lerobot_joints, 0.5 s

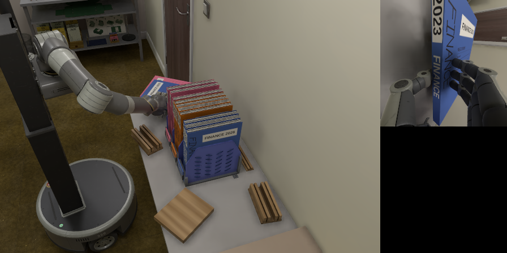R joints 84 92 46 115 3 3 -120, 545 -56 69, 58 56 -59, 43 40 81, 33, tips 0 -30 175, 30 27 178, 0 27 178, -30 27 178. Torso joints 867. Base. Camera -16 -1356 1181, 36 65 -67, 88 -48 1
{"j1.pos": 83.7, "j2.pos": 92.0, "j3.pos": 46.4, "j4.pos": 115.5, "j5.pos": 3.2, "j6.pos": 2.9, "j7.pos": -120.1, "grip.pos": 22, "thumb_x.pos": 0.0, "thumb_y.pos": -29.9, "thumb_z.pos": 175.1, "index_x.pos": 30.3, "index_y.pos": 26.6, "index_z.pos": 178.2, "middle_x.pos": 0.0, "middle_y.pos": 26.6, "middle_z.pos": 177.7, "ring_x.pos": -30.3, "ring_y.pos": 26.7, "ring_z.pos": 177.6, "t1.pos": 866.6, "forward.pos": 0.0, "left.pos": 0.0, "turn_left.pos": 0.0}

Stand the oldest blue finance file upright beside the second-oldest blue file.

{"j1.pos": 73.2, "j2.pos": 66.7, "j3.pos": 47.6, "j4.pos": 125.6, "j5.pos": 13.9, "j6.pos": -0.7, "j7.pos": -106.0, "grip.pos": 7, "thumb_x.pos": 0.0, "thumb_y.pos": -16.3, "thumb_z.pos": 170.9, "index_x.pos": 30.3, "index_y.pos": 17.9, "index_z.pos": 175.8, "middle_x.pos": 0.0, "middle_y.pos": 19.3, "middle_z.pos": 176.0, "ring_x.pos": -30.3, "ring_y.pos": 18.6, "ring_z.pos": 176.1, "t1.pos": 866.9, "forward.pos": -0.1, "left.pos": 0.0, "turn_left.pos": 0.0}
